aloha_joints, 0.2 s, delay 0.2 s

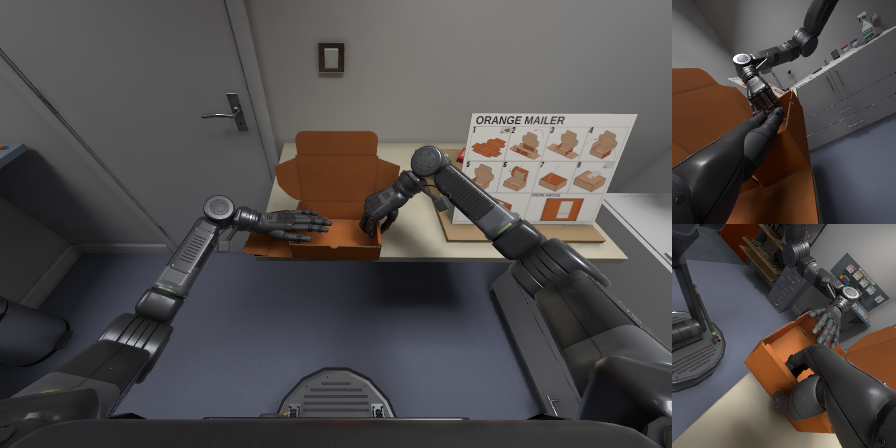R joints 56 29 -53 76 92 -86 -70, 478 -113 927, 0 2 -100, -27 96 2, 11, tips 15 35 124, 23 62 125, 6 60 124, -10 41 60, -21 40 54. L joints 29 26 -23 80 95 -78 -67, 454 101 895, -6 -48 -88, -13 87 -47, 30, tips 55 -104 74, 27 -144 97, 4 -154 102, -17 -142 101, -40 -123 85. Torso joints 357. Base. Camera 73 0 1445, 64 0 -77, 0 -100 0
[0.510, 0.449, -0.400, 1.395, 1.662, -1.357, -1.173, 0.31, 0.055, -0.104, 0.074, 0.027, -0.144, 0.097, 0.004, -0.154, 0.102, -0.017, -0.142, 0.101, -0.040, -0.123, 0.085, 0.985, 0.507, -0.921, 1.326, 1.611, -1.498, -1.217, 0.11, 0.015, 0.035, 0.124, 0.023, 0.062, 0.125, 0.006, 0.060, 0.124, -0.010, 0.041, 0.060, -0.021, 0.040, 0.054, 0.357, 0.000, 0.000, 0.000]

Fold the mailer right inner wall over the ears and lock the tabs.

[0.510, 0.449, -0.400, 1.395, 1.662, -1.357, -1.173, 0.31, 0.055, -0.104, 0.074, 0.027, -0.143, 0.097, 0.004, -0.153, 0.102, -0.017, -0.145, 0.097, -0.040, -0.123, 0.085, 0.985, 0.506, -0.920, 1.326, 1.613, -1.499, -1.216, 0.00, 0.016, 0.038, 0.123, 0.024, 0.060, 0.124, 0.006, 0.058, 0.123, -0.010, 0.042, 0.058, -0.021, 0.041, 0.053, 0.357, 0.000, 0.000, 0.000]
